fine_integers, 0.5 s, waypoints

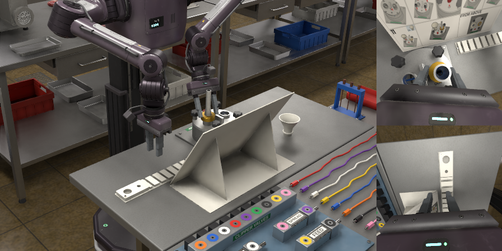R 494 -333 153, 1 0 -100, -100 -1 -1, 34. L 382 5 122, 48 -16 -87, -33 -94 -1, 52. Base. Camera 1596 -1192 1013, -65 59 -49, 67 75 1
49420,-33269,15333,-22323,22050,-95,3358,38155,521,12180,29213,-4963,7871,5200,0,0,0

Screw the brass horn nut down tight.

49457,-33363,15297,-22249,22170,-56,3358,38172,392,12176,23237,-15403,6204,4185,53,-4,-1
